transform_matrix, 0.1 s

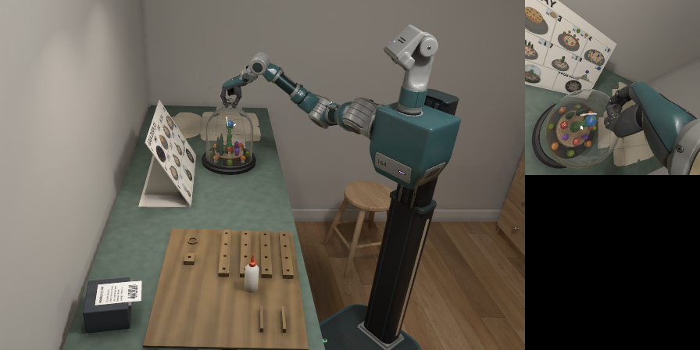R 168 -766 271, -2 -9 -100, 55 -84 6, 12, tips 15 33 123, 23 60 125, 6 59 125, -10 43 56, -22 42 51. Base. Camera 1236 729 965, -57 -67 -49, -78 62 6
matrix: 0.837 0.546 -0.018 0.168 0.543 -0.835 -0.088 -0.766 -0.063 0.064 -0.996 0.271; gripper: 0.012; thumb: 0.015 0.033 0.123; index: 0.023 0.060 0.125; middle: 0.006 0.059 0.125; ring: -0.010 0.043 0.056; little: -0.022 0.042 0.051
base: 0.000 0.000 0.000

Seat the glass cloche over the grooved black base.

matrix: 0.837 0.546 -0.017 0.168 0.543 -0.835 -0.090 -0.765 -0.063 0.066 -0.996 0.270; gripper: 0.000; thumb: 0.016 0.052 0.117; index: 0.022 0.051 0.122; middle: 0.005 0.045 0.117; ring: -0.010 0.042 0.056; little: -0.022 0.041 0.051
